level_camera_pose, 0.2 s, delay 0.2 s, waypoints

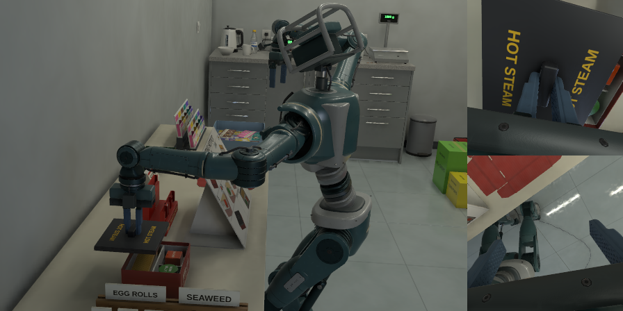R 187 380 2144, 0 100 0, 41 0 91, 110. L -242 644 1336, 0 100 -1, 100 0 -7, 17. Base. Camera 774, 1 31 95, 100 -4 0
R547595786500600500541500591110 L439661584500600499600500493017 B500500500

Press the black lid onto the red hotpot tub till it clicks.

L454665576500600499600500493009
